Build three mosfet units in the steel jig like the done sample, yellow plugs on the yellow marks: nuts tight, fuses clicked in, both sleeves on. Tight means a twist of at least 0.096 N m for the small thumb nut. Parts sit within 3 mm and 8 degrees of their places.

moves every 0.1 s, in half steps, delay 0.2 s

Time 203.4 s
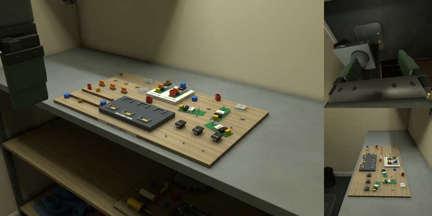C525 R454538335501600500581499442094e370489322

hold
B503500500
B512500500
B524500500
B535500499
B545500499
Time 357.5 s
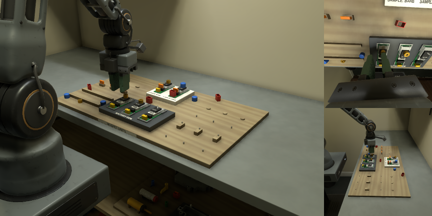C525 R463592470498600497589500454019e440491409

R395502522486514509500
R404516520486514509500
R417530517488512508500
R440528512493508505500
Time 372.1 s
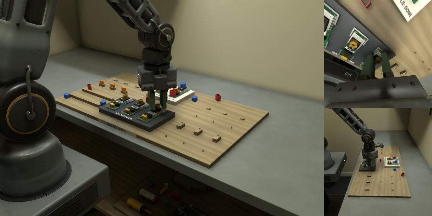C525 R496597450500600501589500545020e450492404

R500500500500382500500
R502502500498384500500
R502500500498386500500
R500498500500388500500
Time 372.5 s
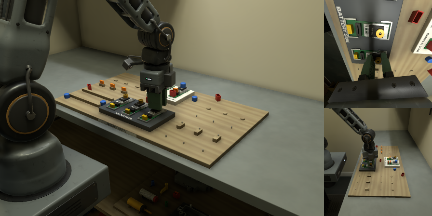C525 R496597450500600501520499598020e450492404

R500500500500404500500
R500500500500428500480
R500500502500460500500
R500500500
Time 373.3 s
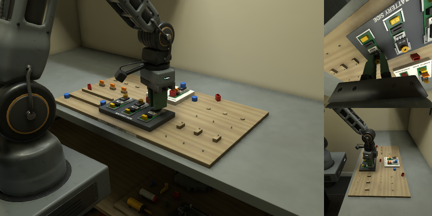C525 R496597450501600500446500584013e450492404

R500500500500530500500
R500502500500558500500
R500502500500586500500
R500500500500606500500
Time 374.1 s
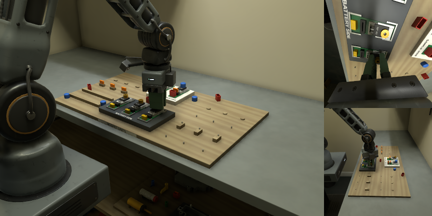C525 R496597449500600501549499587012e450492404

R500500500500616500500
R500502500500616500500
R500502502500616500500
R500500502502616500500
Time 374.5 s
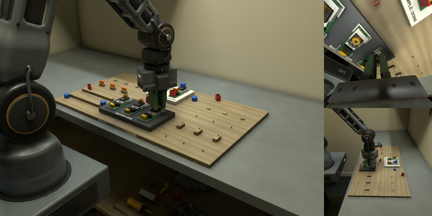C525 R496597449500600501599500517012e450492404

R500500502502618500500
R500500502500616500500
R502500502500616500500
R502500502500616498500
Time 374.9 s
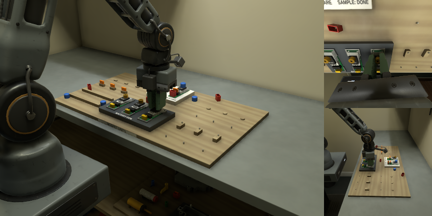C525 R495597449500600501575500434012e450492404

R502502500500616498500
R502502500502616500500
R502500500502616500500
R502500500500616500500
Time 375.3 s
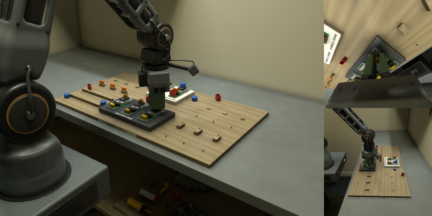C525 R495597450500600501496501400012e450492404

R502502500500616500500
R502502500500616500500
R502500500500616500500
R502502500500616500500
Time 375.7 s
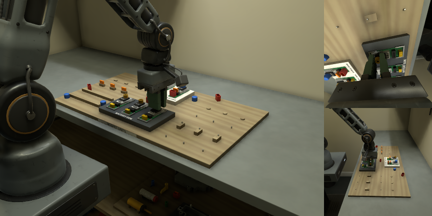C525 R496597450500600501420501440012e450492404

R502502500500616498500
R500500498500612500500
R500500498500594500500
R500502500500572500500
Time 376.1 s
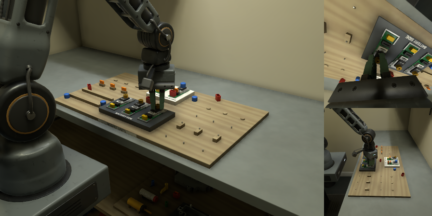C525 R496597450501600501403500523012e450492404

R500500500498540500500
hold
R500500500500502500500
hold
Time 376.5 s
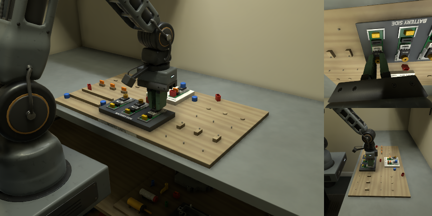C525 R496597450501600500416501554012e450492404

R500500500500500500510
R500500500500500500507
hold
hold
R500500500500494500500
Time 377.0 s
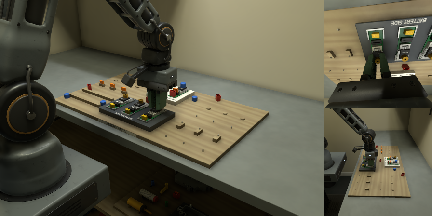C525 R496597450501600500416500555022e450492404

R500500500500470500500
R500500500500440500500
R500500500500412500500
R500500500500394500500
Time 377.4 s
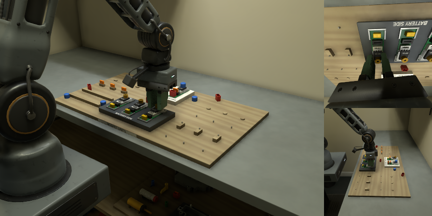C525 R496597450501600500408500540019e450492404

R500500500500386500500
R500500500500384500500
R500500500500384500500
R500500500500384500500
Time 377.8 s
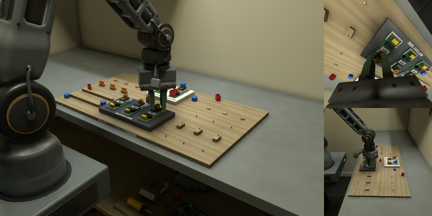C525 R496598450501600501408501462019e450492404

R500500500500384500500
R500500500500384500500
R500498498500384500500
R500498498500384500500
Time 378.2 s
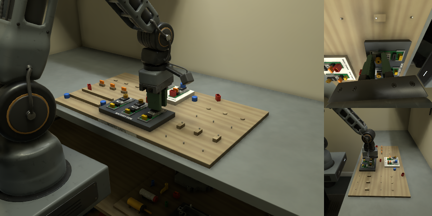C525 R496598450501600501472501404019e450492404

R498500500500384500500
R500500500500384500500
R500500500500384500500
R500500500500384500500
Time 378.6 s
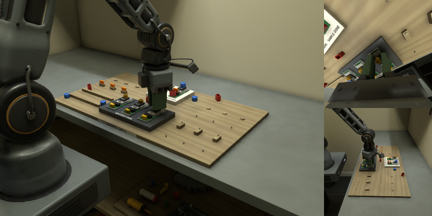C525 R495597450501600501557501418019e450492404

R500500500500384500500
R502500498500384498500
R502500498500384498500
R500500500498384500500
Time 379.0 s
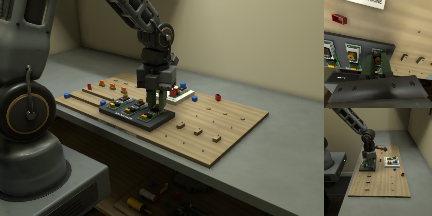C525 R496597450500600501600500492019e450492404

R500500500498384500500
R500500500500384500500
R500500500500384500500
R502500502500382500500
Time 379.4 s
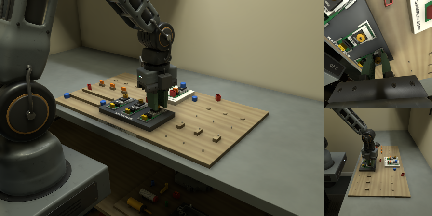C525 R496597449500600501569499572019e450492404

R502500502500382500500
R500500500500388500500
R498500500500406500500
R500500500500428500481
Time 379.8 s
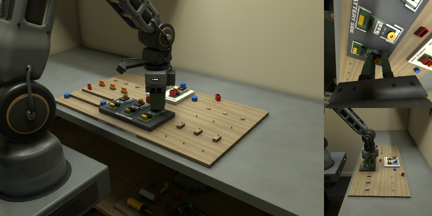C525 R496597450500600501487500599019e450492404

R500500500500460500500
R500500500500488500500
hold
hold
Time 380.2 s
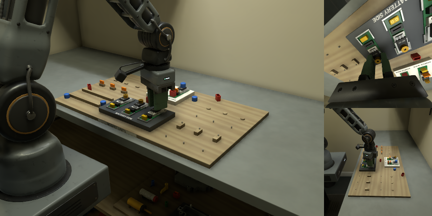C525 R496597450501600500446500584014e450492404

hold
R500500500500506500500
R500500500500530500500
R500500500500558500500
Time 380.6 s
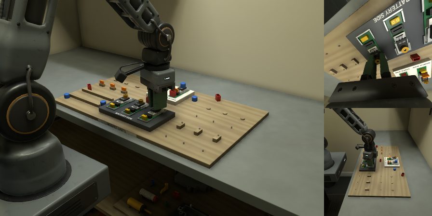C525 R496597450501600500446500584013e450492404

R500500500500586500500
R500500498500606500500
R500500498500616500500
R500500500500616500500
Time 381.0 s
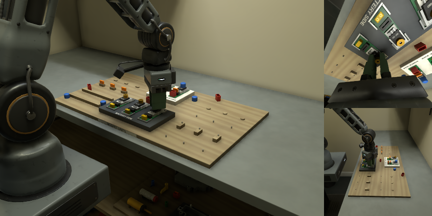C525 R496597450500600500495500600013e450492404

R500500500500616500500
R500500500500616500500
R500500500500616500500
R500500500500616500500
